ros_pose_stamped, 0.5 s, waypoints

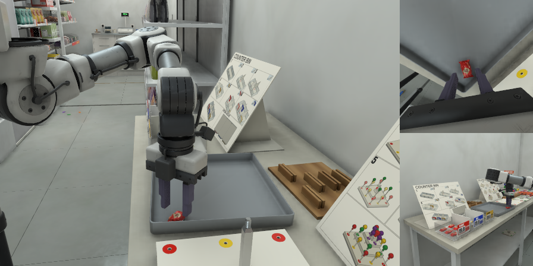R 485 -208 894, -1 1 -100, 53 -85 -1, 41. Base. Camera 275 -707 1247, 44 83 -35, 89 -46 2
pose: {position: {x: 0.4854, y: -0.2083, z: 0.8942}, orientation: {x: -0.961, y: -0.276, z: 0.003, w: 0.003}}
gripper: {position: 0.0411}
base: {forward: 0.0000, left: 0.0000, turn_left: 0.000}

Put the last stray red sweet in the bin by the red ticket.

pose: {position: {x: 0.4857, y: -0.2091, z: 0.8704}, orientation: {x: -0.960, y: -0.280, z: 0.003, w: 0.003}}
gripper: {position: 0.0380}
base: {forward: 0.0003, left: -0.0002, turn_left: 0.000}
